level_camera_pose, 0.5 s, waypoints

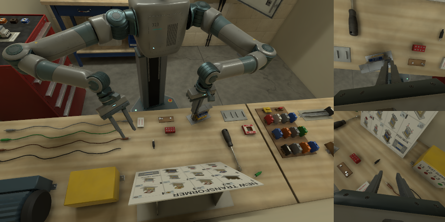R -142 663 339, 39 82 -41, -73 0 -69, 50. L 195 672 487, 0 100 0, -93 0 -36, 9. Base. Camera 775, 5 82 57, 100 -6 0
R465666335539582459427500431050 L549668372500600500407500464009 B500500500

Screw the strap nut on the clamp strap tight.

L549668372500600500426500567007
